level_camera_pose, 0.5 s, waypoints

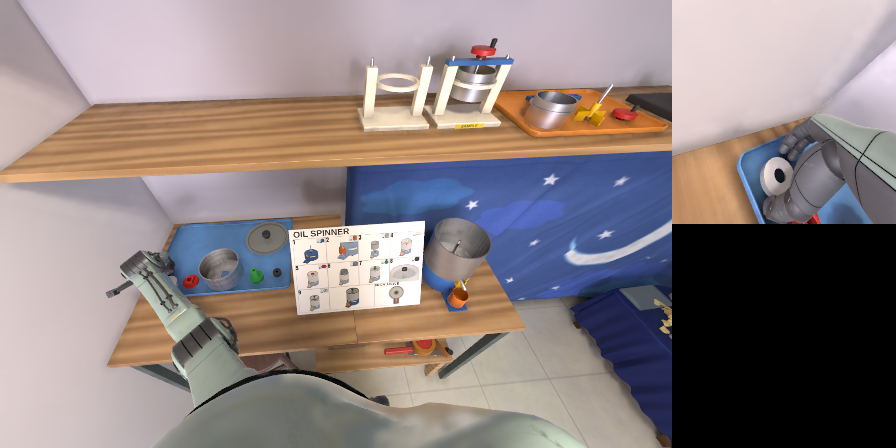R -609 800 460, 0 100 0, -58 0 81, 69, tips 19 12 149, 31 101 150, 8 100 150, -14 49 79. Base. Head -30 47. Camera 1628, 0 73 68, 100 0 0
R348700365500600500442500581069t500500500i500500500m500500500r500500500 B500500500 E500500

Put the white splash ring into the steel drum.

R348700365501600500442501581069i500501500
